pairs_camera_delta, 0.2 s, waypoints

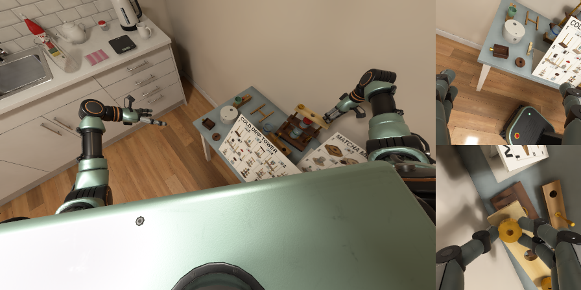R 575 -133 738, 0 43 90, -94 31 -15, 21, tips 0 -19 146, 12 20 146, -12 18 146. L -298 -131 699, 65 -5 76, 69 46 -56, 126, tips 0 75 145, 12 -74 147, -12 -74 147. Base. Camera 890, 0 -43 -90

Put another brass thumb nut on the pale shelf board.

R: position x=+0 y=+2 z=+2 grip=-15 thumb thumb_x=+0 thumb_y=+10 thumb_z=-3 index index_x=+0 index_y=-9 index_z=-3 middle middle_x=+0 middle_y=-7 middle_z=-2 | L: position x=+0 y=+1 z=-1 rotation rx=+0.1 ry=+0.0 rz=+0.0
